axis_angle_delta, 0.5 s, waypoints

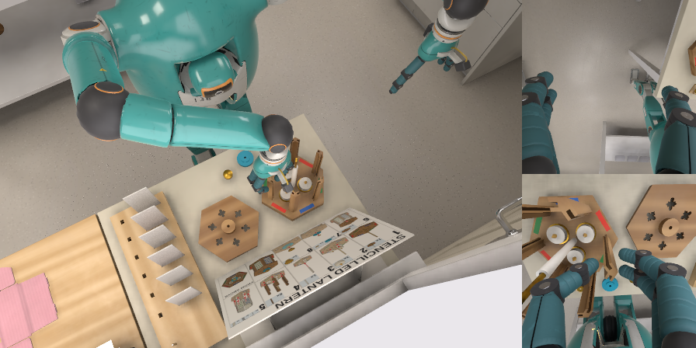R 445 3 1000, 2 -6 -100, 2 -100 6, 24, tips 0 -21 145, 12 20 146, -12 19 146. L 416 433 1107, 0 0 -100, 0 -100 0, 126, tips 0 75 145, 12 -74 147, -12 -74 147. Base. Camera 733 -149 1885, -33 15 -93, 47 88 -3

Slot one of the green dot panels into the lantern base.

right position: 0.5 -1.3 2.7; gripper: 2.4; thumb: 0.0 0.0 0.0; index: 0.0 0.1 0.0; middle: 0.0 0.0 0.0
left position: 0.0 -0.1 0.0; rotation: -0.05 -0.99 0.11 0.7
base: -0.1 0.0 0.0
